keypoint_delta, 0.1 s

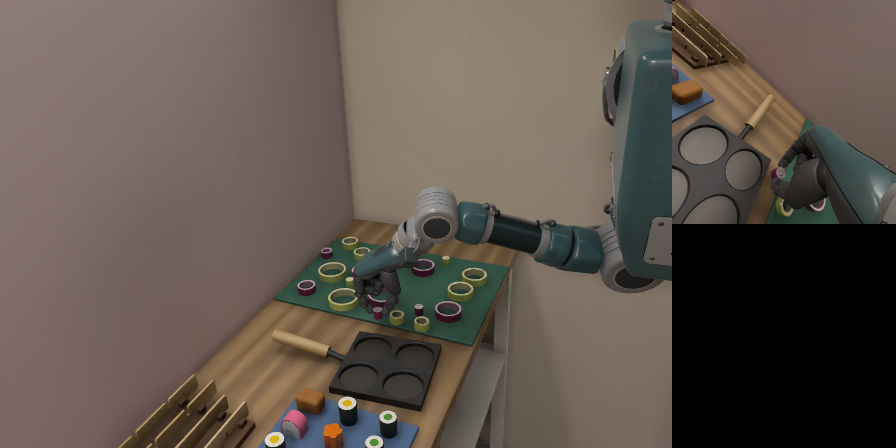R 22 588 853, -1 100 2, -93 -2 38, 6, tips 15 31 124, 16 60 125, 6 44 71, -10 41 62, -21 40 56. Base. Camera 660, -4 43 90, 100 9 0

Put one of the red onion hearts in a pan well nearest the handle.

R489505472498500500506500497t500502499i500498500m500500500r500499500l501499500 B500500500
